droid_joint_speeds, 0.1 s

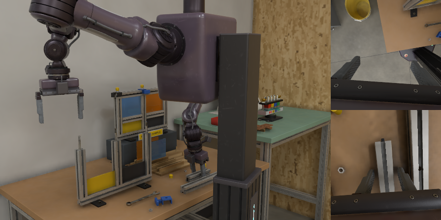R joints 54 65 -124 106 -35 -38 51, 192 -353 741, -6 -20 -98, -95 30 0, 50. L joints 146 69 -140 129 -82 16 -67, 363 305 1116, -1 0 -100, -50 -87 0, 110. Torso joints 838. Base. Camera -467 1083 1344, 49 -85 -19, -86 -50 -1

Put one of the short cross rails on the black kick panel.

[0.00, 0.00, 0.00, 0.00, -0.01, 0.00, 0.00, 0.91, 0.00, -0.01, 0.00, -0.01, 0.00, 0.00, 0.00, 0.00, 0.000, 0.000, 0.000, 0.00]
